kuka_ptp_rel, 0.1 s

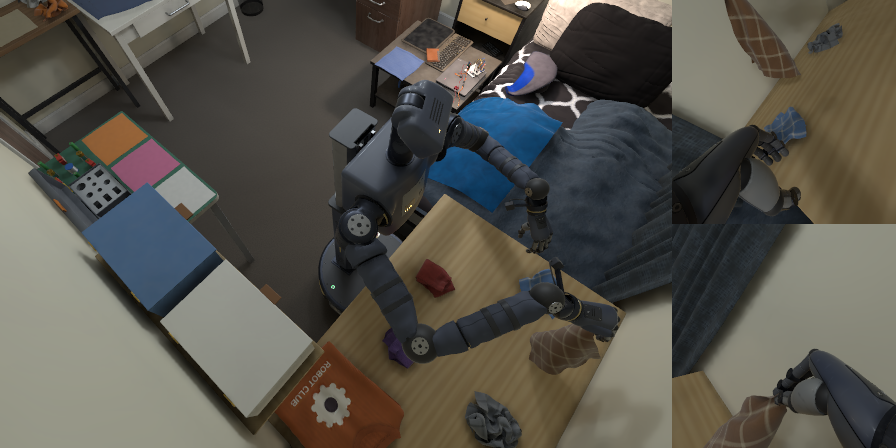R joints 80 27 -66 89 41 -57 41, 701 -30 352, 43 18 -89, 81 35 46, 0, tips 14 42 125, 21 48 125, 6 50 127, -13 47 122, -27 49 109. L joints 15 46 -18 112 54 -66 -6, 504 245 83, 5 -3 -100, -82 57 -5, 46, tips 15 -16 124, 21 -77 125, 4 -77 125, -12 -78 121, -28 -80 109. Torso joints 720. Base. Camera 301 -566 1310, -29 33 -90, 79 62 -3

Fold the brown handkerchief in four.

R: GRIP(0.1)
L: GRIP(46.3)
